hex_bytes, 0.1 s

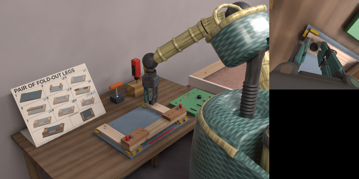R 48 804 1427, -2 100 0, 84 1 -54, 33. Camera 862, -2 46 89, 100 5 0

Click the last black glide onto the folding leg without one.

87B88278C7FD7FC790B3F
